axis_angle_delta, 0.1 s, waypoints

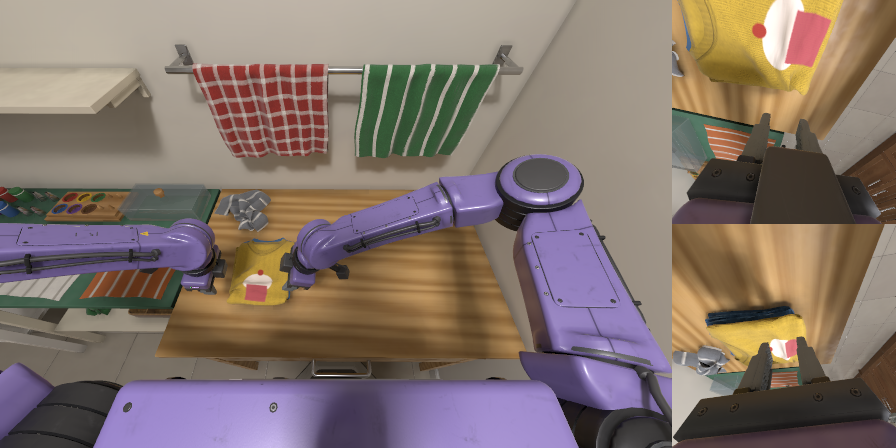R 348 119 945, 5 44 -90, -100 -1 -6, 36. L 340 315 943, 5 22 -97, -100 -2 -6, 39. Base. Head 0 55. Camera 113 0 1507, 59 0 -81, 0 -100 0

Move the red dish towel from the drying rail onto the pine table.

right position: 0.6 0.0 -0.2; rotation: -0.02 1.00 0.04 0.4
left position: 0.7 0.1 -0.3; rotation: -0.02 1.00 0.06 0.5
base: 3.6 0.0 0.0
head: 0.1 -0.1
